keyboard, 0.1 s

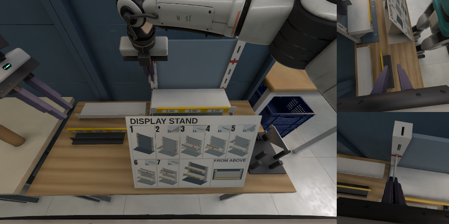R -68 315 430, -1 94 35, 100 0 1, 3. L -318 312 258, 34 94 1, 1 1 -100, 28. Base. Head 0 51. Camera 591, 0 78 63, 100 0 0

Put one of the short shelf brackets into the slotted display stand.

R> w3 x3
